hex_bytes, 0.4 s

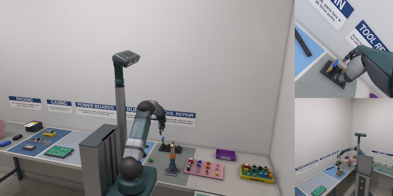R 95 787 1635, 0 100 0, 29 0 96, 34, tips 15 13 124, 15 80 125, 6 43 74. Base. Camera 969, -1 29 96, 100 3 0

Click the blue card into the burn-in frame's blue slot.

800800800800800800A588008008008008008008008008008758007FE
